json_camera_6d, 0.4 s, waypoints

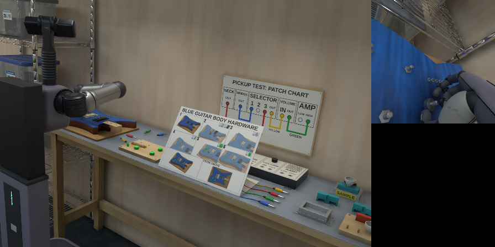R -639 -49 2107, -8 96 28, -18 -29 94, 16, tips 14 19 91, 14 60 92, 5 36 62, -8 34 55. Base. Camera 655, 8 -96 -28
{"arm": {"position": [-0.639, -0.049, 2.107], "rotation": [-0.981, -0.021, -0.192, -0.178, -0.292, 0.940], "gripper": 0.016, "thumb": [0.014, 0.019, 0.091], "index": [0.014, 0.060, 0.092], "middle": [0.005, 0.036, 0.062], "ring": [-0.008, 0.034, 0.055]}, "base": [0.000, 0.000, 0.000]}

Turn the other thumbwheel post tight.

{"arm": {"position": [-0.639, -0.050, 2.107], "rotation": [-0.983, -0.024, -0.184, -0.169, -0.292, 0.941], "gripper": 0.009, "thumb": [0.014, 0.024, 0.091], "index": [0.015, 0.054, 0.092], "middle": [0.005, 0.037, 0.062], "ring": [-0.008, 0.034, 0.055]}, "base": [0.000, 0.000, 0.001]}
